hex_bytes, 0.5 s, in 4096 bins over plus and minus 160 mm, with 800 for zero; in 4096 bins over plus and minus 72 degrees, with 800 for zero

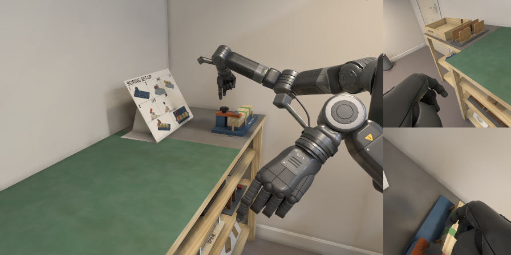R 148 327 1438, -2 100 1, 36 0 93, 34, tips 15 13 125, 15 80 125, 6 44 74, -10 40 66, -22 39 60. L 114 323 490, -34 91 22, 67 7 74, 44, tips 14 -6 125, 15 -87 125, 6 -44 74, -10 -40 66, -21 -39 59. Base. Camera 498, 0 32 95, 100 0 0

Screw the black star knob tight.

8C084C4227FC7EE806A3D80080080080080080080080080080080080080080080080080080080080080089B800800800800800800800800800800800800800800800800800800
